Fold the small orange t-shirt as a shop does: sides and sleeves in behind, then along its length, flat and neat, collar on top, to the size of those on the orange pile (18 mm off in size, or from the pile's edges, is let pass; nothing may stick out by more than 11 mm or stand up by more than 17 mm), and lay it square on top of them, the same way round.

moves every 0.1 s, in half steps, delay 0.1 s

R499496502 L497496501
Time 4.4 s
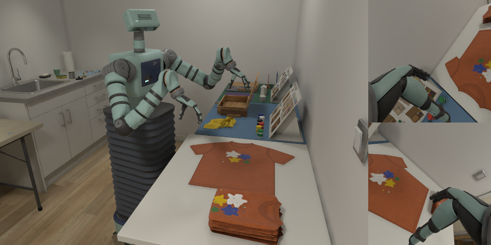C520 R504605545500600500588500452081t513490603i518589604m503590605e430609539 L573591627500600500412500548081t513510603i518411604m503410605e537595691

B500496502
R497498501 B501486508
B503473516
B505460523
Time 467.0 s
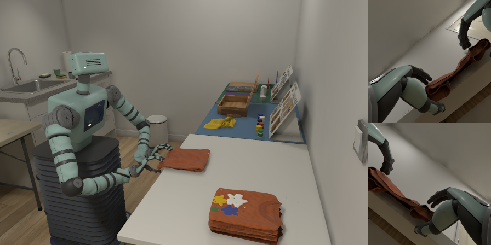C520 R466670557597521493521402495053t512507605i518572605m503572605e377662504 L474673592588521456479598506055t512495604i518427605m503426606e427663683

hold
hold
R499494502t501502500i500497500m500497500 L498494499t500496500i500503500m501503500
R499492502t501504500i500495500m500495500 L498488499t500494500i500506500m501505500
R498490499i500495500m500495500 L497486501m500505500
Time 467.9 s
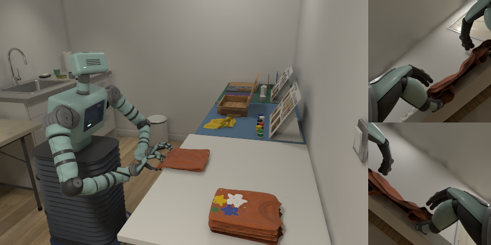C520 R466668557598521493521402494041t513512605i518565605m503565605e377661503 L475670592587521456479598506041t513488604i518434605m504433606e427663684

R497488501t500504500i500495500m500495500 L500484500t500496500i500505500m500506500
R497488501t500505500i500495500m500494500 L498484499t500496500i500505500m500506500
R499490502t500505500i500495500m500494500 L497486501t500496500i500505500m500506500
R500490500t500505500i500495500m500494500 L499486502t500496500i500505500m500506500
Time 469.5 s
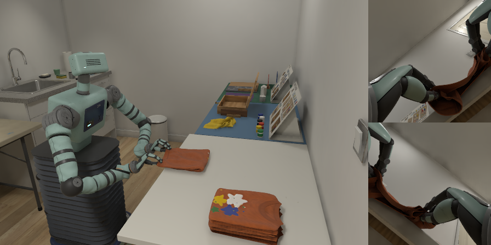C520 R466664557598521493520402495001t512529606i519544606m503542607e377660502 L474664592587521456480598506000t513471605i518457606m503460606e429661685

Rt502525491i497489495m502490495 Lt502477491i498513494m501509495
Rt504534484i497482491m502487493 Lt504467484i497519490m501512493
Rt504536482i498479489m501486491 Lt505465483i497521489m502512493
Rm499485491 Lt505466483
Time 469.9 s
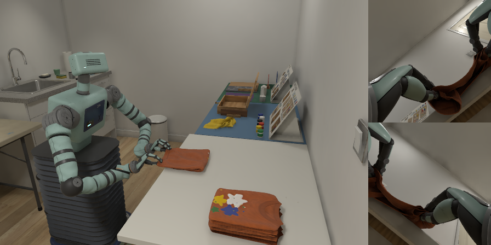C520 R466664557598521493520402495000t513530606i517543606m506542607e377660502 L474664592587521456480598506000t512470606i517458605m503461606e429661685

hold
Rm502486492
R500492500 L500492500
R500482500502498505500 L502482501502500505500
R503472499502498510500 L504472502504500511500e514486507
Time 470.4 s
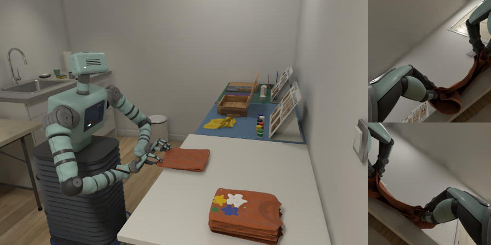C520 R466664557598521493520402495000t512530606i518543606m503542607e377660502 L475664592587521456480598506000t512470605i518460605m503461606e429661685

R504466497504500511500 L504466500504500511500e517484506
R505466498504500511500 L505466498504500511500e514486504
R508464497503500512500 L509466500503500512500e514486504
R510462498505500513500 L511462501503498512500e514486502
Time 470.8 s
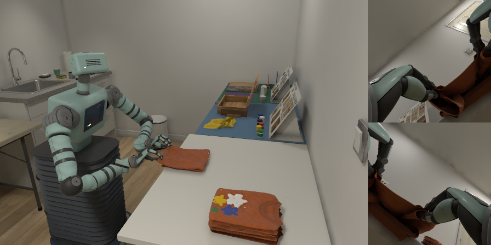C520 R467658557596529494528404493000t512530606i518543606m503542607e378658499 L476658591585529457472596508000t512470605i518460605m503461606e432658687

R511462496505500513500 L511462501505498513500e515486501
R511462494503500512500 L512462499504500515500e516484499
R513462495503500512500 L514462498502500514500e517484497
R513464495505500513500 L515464496503500512500
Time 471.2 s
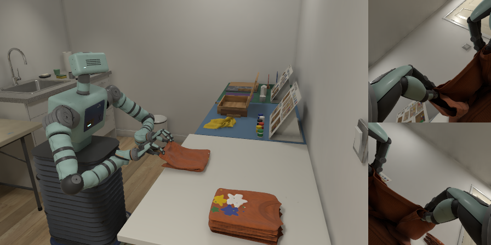C520 R470650556592539495538408490000t512530606i518543606m503542607e381654497 L479651591582539458461592511000t512469605i518460605m503461606e435655687

R515466496505500513500 L515466496505500513500
R517466497503500512500e526480497 L515466496503500512500
R517468497503500512500e527478495 L517470497504500511500
R516472494503502512500i498480490e523480498 L518470495504500511500
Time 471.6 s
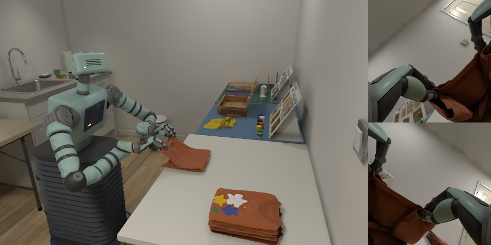C520 R474644555588548497547413487000t512530606i518543606m503542607e385650496 L483644590577549459452587513000t512469605i518460605m503461606e438651686

R518472495504502511500 L518472495504500511500
R515476496503500508500 L514476498502500510500
R507486499 L507486499
R500492500499500502500
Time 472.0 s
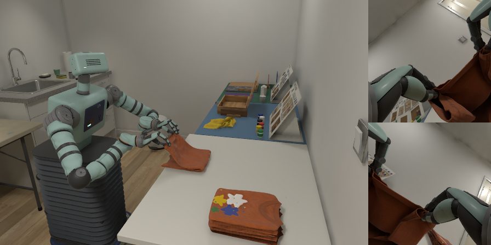C520 R478639554583555498554417485000t512530606i517543606m503542607e390647496 L487639590573556460445582515000t512469605i518460605m503461606e442648684

hold
hold
hold
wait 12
R508486497502500505500 L509486500502500505500
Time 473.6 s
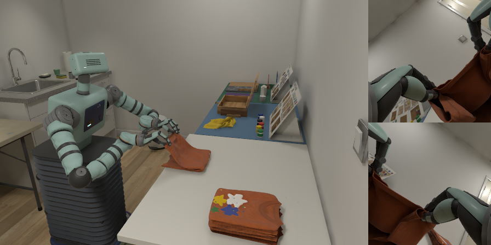C520 R478638554583556497555418485000t512530606i517543606m503542607e390646496 L487638589573556460445582515000t512469605i518460605m503461606e442648684

R519476493504500511500 L520474496504500511500
R523474493504500511500 L525470494504500511500e524472487
R526472492503500512500 L526470492504500511500e526470486
R528472491505500513500 L528470493503500512500e525470485
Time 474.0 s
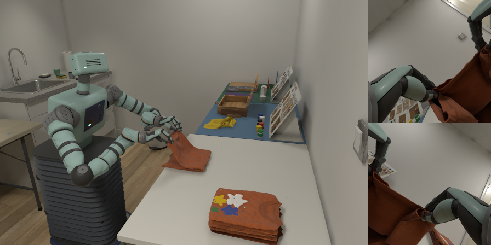C520 R482635553579561498560422484000t512530606i517543606m503542607e393643496 L491635588569561461440578517000t512469605i518460605m503461606e445644682

R531472490505500513500 L530470492504500515500
R533472491503500512500 L533470491504500515500
R533476491502500514500e530464503 L533472491503500512500
R534478489504500515500e527464504 L533476491503500512500
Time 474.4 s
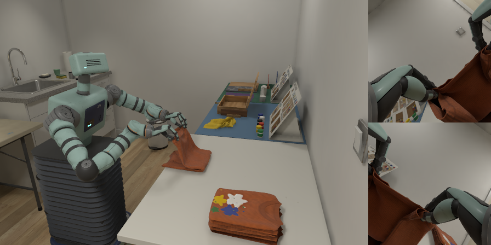C520 R489630551573569500568429481000t512530606i517543606m503542607e399637496 L498629587562569463432571519000t512469605i518460605m503461606e451638679

R534478489505500513500e526468506 L536478490505500513500
R534480489504500511500e523470507 L534482489505500513500
R534484489504500511500 L533484491504500511500
R533484491502500510500 L532482493502500510500
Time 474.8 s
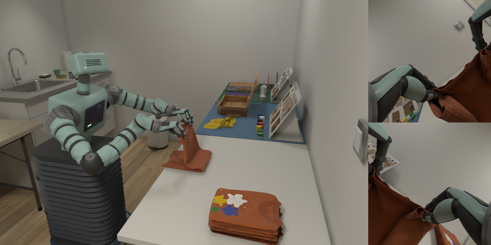C520 R497626549565576503575437479000t512530606i517543606m503542607e405630497 L506626584555576466425563521000t511469605i518460605m503461606e455631675

R528488493502500510500 L528486493502500510500
R515492496 L515490496
R503494499
L497496501
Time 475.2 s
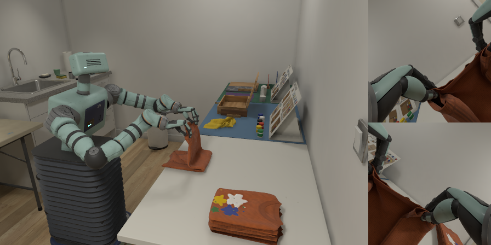C520 R503625547560580504579442479000t512530606i517543606m503542607e409626499 L512624583550580467421558522000t511469605i518460605m503461606e457627672

hold
hold
hold
R499496502
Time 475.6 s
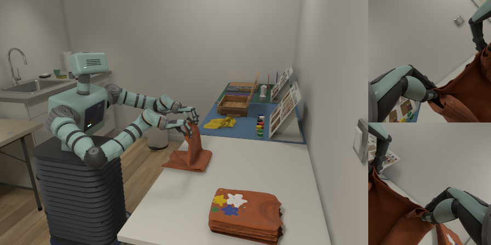C520 R503625547560580504579442479000t512530606i517543606m503542607e409626499 L512623583550580467421558522000t511469605i518460605m503461606e457627672

R504492500501500503500 L504494500501500503500
R512488497 L512490497
R518486495501500503500 L515488496501500503500
R518486495500500504500 L516488494500500504500
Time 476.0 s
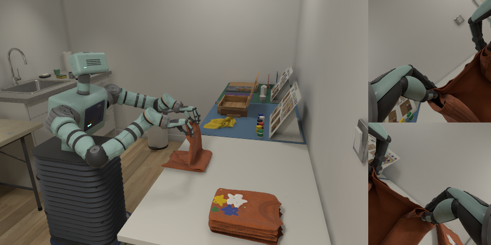C520 R505624547559581504580443478000t512530606i517543606m503542607e410625499 L514623582549581467421557522000t511469605i518460605m503461606e457626671

R518484495500502504500 L516486494500500504500
R518484495501502503500 L515486496501500503500
R516486494501500503500 L515488496501500503500e507480490
R513486495501500503500 L513488495501500503500
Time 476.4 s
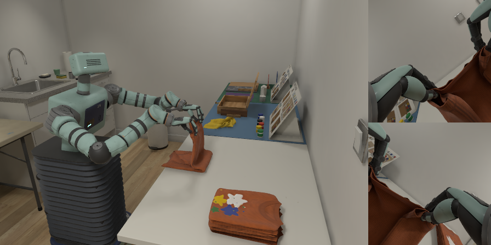C520 R510621545556583504581446477000t512530606i517543606m503542607e412621501 L518621581546583468419554522000t511469605i518460605m503461606e458623668

R507490499
L500494500
hold
hold
hold
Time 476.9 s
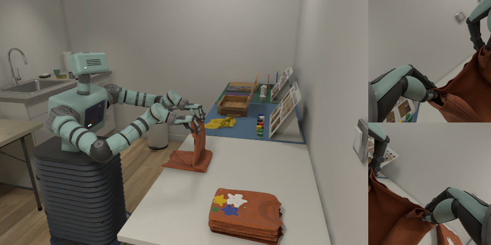C520 R511620545555583505582447477000t512530606i517543606m503542607e414620502 L520620581545583468418553522000t511469605i518460605m503461606e459620667

hold
hold
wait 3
R483500503500500496500 L485500504500500496500
R470506508497500492500e484514486 L472504507497500492500
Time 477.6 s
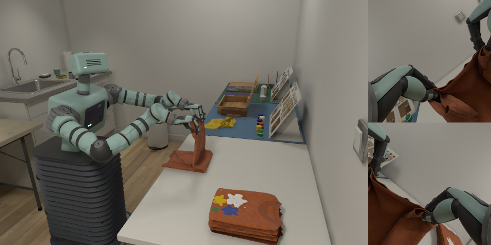C520 R511620545555583505582447477000t512530606i517543606m503542607e414620502 L520620580545583468418553522000t511469605i518460605m503461606e459620667

R466508511496500489500 L469508510496500489500
R466508511496500489500 L469508510498500490500
R464512510498500490500 L469510510498500490500
R464512510498498490500 L470512508496500489500
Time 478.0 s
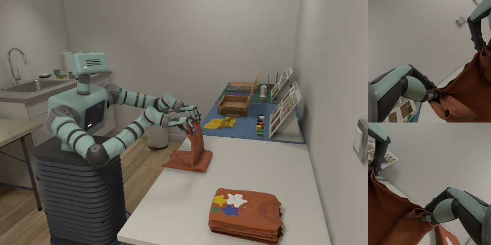C520 R505622547561579503578441479000t512530606i517543606m503542607e410624499 L514622582551579466422559521000t511469605i518460605m503461606e457625671

R466514511496498489500 L470514508497500488500
R466514511497500488500 L469514510497500488500
R464516510497500488500 L469516510497500488500
R464518510495500487500e477526493 L467518509497500488500
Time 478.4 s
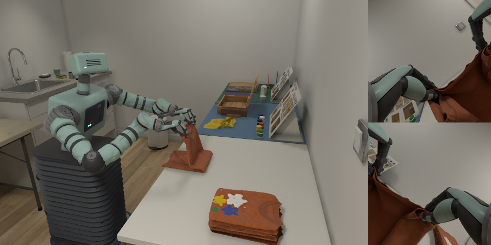C520 R498625549568574502572434480000t512530606i517543606m503542607e405631497 L508625584558574464428566520000t511469605i518460605m503461606e454632674

R464522510495500487500e476528495 L467522509495500487500
R464524510496500485500e475532497 L467522509496500485500
R466526511495500482500e472534498 L466524511497500483500
R466528511494500484500 L467528509495500482500
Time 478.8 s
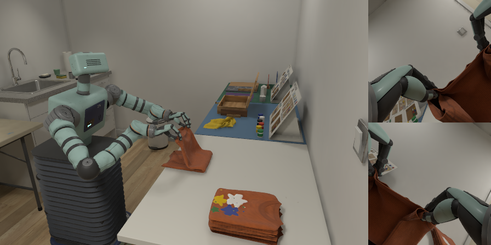C520 R490630551575566500565426482000t512530606i517543606m503542607e399637496 L501630586565566463435574518000t511469605i518460605m503461606e450639678

R466528511496500485500 L469530510494500484500
R467530509497500483500 L470532508496500485500e479524517
R470532508496500485500 L472530507496500485500
R474532508494500484500 L474530508494500484500
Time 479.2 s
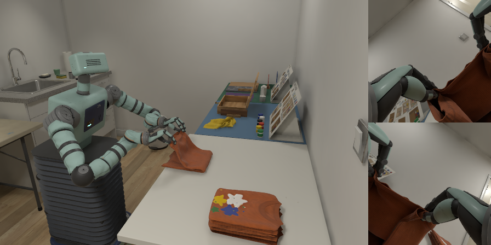C520 R483637552583556498555418485000t512530606i517543606m503542607e392645496 L494637587573556461445582515000t511469605i518460605m503461606e445646682

R476530509496500485500 L477530507496502485500
R477530507497500488500e480518504 L477530507497500488500
R480530506497500488500e483514503 L480530506497500488500
R480528504497500488500e484516506 L482528505497500488500
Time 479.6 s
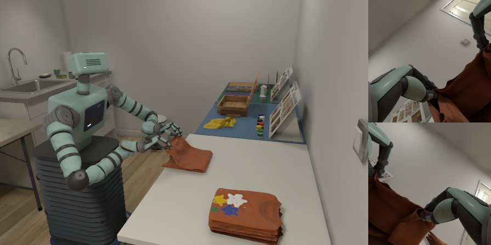C520 R478644554589546496546412488000t512531606i517543606m503542607e386651497 L489644589578546459454588513000t511469605i518460605m503461606e439651684

R482530505496500489500 L484528506496500489500
R484528506496500489500 L484530506496500489500
R485528504496500489500 L485530504496500489500
R488526503498500490500 L488526503496500489500
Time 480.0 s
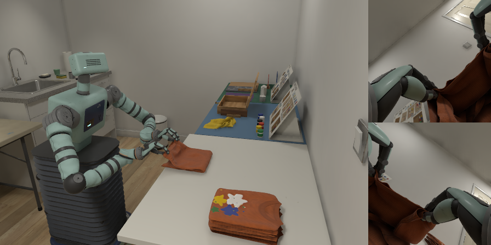C520 R475651555592538495538408490000t512531606i517543606m503542607e382655498 L486650590582538458462592510000t511469605i518460605m503461606e435655685

R492516503499500493500 L492514503
hold
hold
hold
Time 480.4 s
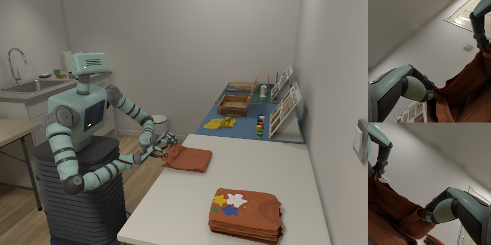C520 R473655555594533495533406491000t512531606i517543606m503542607e380657500 L484654590584534457467594509000t511469605i518460605m503461606e433658686

hold
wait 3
L499488497500504500500e513488500
L501478494498508499500
L500478491497508501500
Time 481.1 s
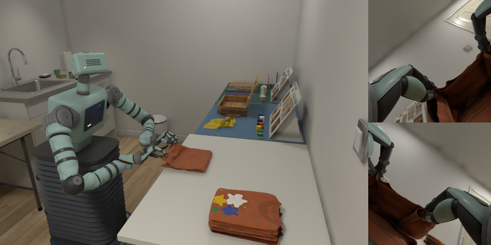C520 R473655555594533495533406491000t512531606i517543606m503542607e380657499 L485653590583534455467594509000t511469605i518460605m503461606e434656686

R497498501500498500500 L499480488497508501500
R496498500 L495488487496510500500
R496498500501498498500 L490494484496512500500
R495502502 L488500483496512500500
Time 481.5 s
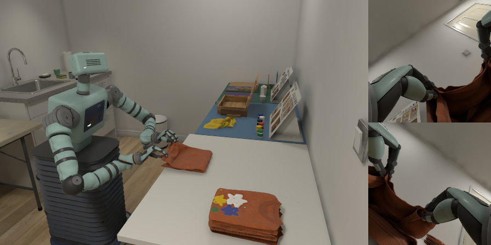C520 R473655555594533496533406491000t512531606i517543606m503542607e380657499 L484650587579533449467594509000t511469605i518460605m503461606e436654686

R495506502499498497500 L488504483496512500500
R495504502499498497500 L491506487498508499500
R495502502 L493508492499504497500
R495502502501500498500 L494514499
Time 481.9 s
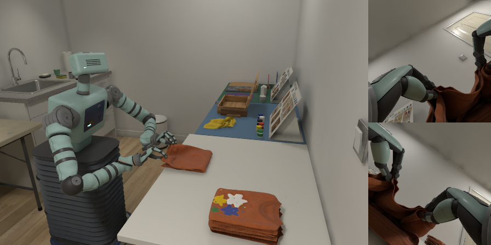C520 R472656555595532497532405492000t512531606i517543606m503542607e379657499 L482652583576531443468594509000t511469605i518460605m503461606e436654685

R496502500 L493518501499500497500
R497502501499500497500 L493520501e495506496
R497502501 L492520503499500497500e497504496
R497500501 L496510503
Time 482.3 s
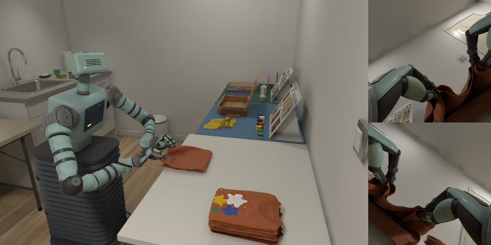C520 R472657556595531497530405492000t512531606i517543606m503542607e379658499 L481656583576530442470595509000t511469605i518460605m503461606e435656684

L497502501
hold
hold
hold
R497500501499500497500 L499498506501496498500
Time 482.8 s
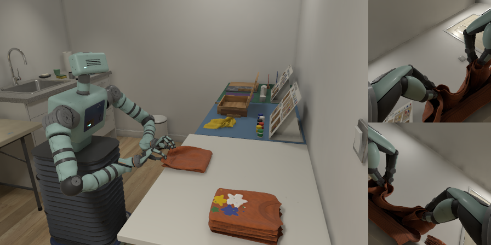C520 R472658556595531497530405492000t512531606i517543606m503542607e379658499 L481657583576529442470595509000t511469605i518460605m503461606e435656684

R496504503 L499500513502492496500
R496504503499500497500 L498502514500490496500
R495504502498502495500e505500504 L499502513500490496500
R495506502498502495500 L500504513503490495500
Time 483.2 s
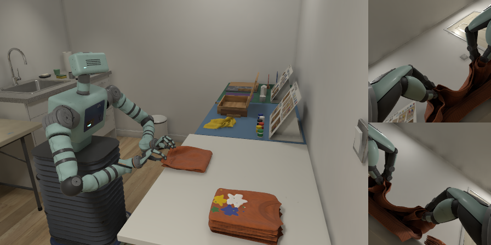C520 R471659556596529497529405492000t512531606i517543606m503542607e378658500 L481658585579528446472596508000t511469605i518460605m503461606e433658684

R496506503499502497500 L499506515503490495500
R496506503499502497500 L499506515501490494500
R497504501498502495500 L500506513500492496500
R496504500 L499506513500492496500
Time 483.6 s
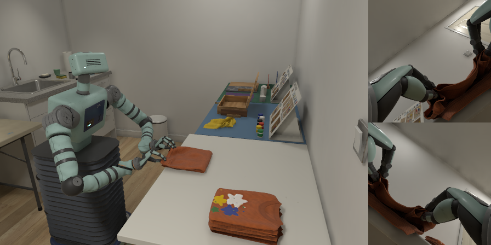C520 R471661556596526495526404493000t512531606i517543606m503542607e378659501 L481660588584525453475597507000t511469605i518460605m503461606e431660684

R496504500499502497500 L499504511500494496500
L499500506501496498500
L499498502
hold
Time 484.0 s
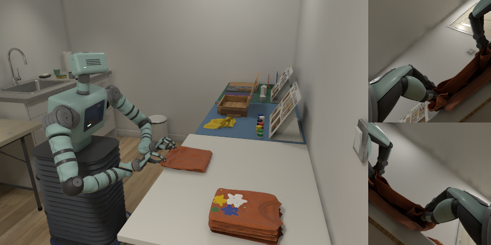C520 R470662556597524493523403493000t512531606i517543606m503542607e378660502 L482661591587523456477597506000t511469605i518460605m503461606e429661684

hold
R499496502t504534483 Lm502511493
Rt503524489i499488494m501494495 L497494501t504477490i498510495m501503496
R497494501t501503497i500505499m500510499 Lt502498497i500492500m500490499
Rt501488499i502515501m500517499 L499494502t501513499i500482501m500478501
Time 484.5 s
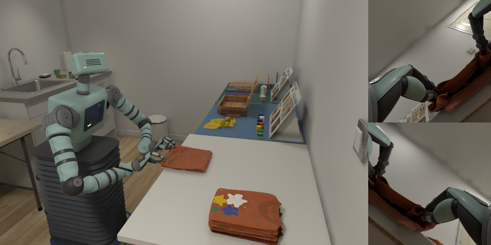C520 R470662556597524493523403493000t512531606i516544606m503542607e378660502 L481661591587524457477597506000t511469605i518460605m503460606e429661684

R498494499t501484499i503518500m500520500 L500494500t502517500i500479500m501482500
R500494500t500484500i502515499m500513499 L498494499i500483499m501487499
R499494502t500493500i501507499m500505499 L497494501t500507500i500492500
R497494501i500502500 L497492501t500502500i500498500m500498500
